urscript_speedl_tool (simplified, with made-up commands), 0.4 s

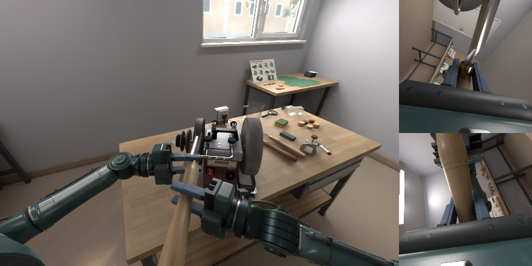R -49 315 242, -91 3 41, -3 99 -14, 31. L -8 332 360, 100 1 6, 0 -98 18, 26. Base. Head 16 32. Camera 639, 0 54 84, 100 0 0

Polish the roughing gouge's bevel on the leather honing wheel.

right: speedl(in_tool([0.000, 0.000, 0.000, 0.00, 0.00, 0.00]), a=5)
right: rq_move(255)
left: speedl(in_tool([0.000, 0.000, 0.000, 0.00, 0.00, 0.00]), a=5)
left: rq_move(254)
set_base([0.000, 0.000, 0.000])
set_head([0.00, 0.00])
